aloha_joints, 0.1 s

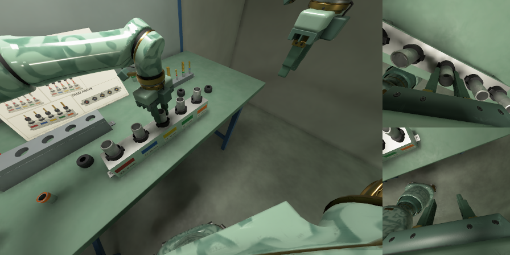R joints 158 70 -120 107 163 -134 64, 433 -388 251, 0 0 -100, 36 -93 0, 49. L joints 115 6 -96 83 -111 104 -96, 513 -26 109, 0 0 -100, 65 -76 0, 31. Torso joints 215. Base. Camera 194 -25 421, 59 -20 -78, -32 -95 0
[2.011, 0.106, -1.682, 1.446, -1.938, 1.822, -1.680, 0.28, 2.764, 1.216, -2.098, 1.864, 2.846, -2.342, 1.121, 0.45, 0.215, 0.000, 0.000, 0.000]

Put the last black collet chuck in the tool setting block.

[2.009, 0.107, -1.683, 1.449, -1.939, 1.819, -1.677, 0.44, 2.765, 1.216, -2.098, 1.864, 2.846, -2.342, 1.122, 0.45, 0.215, 0.000, 0.000, 0.000]
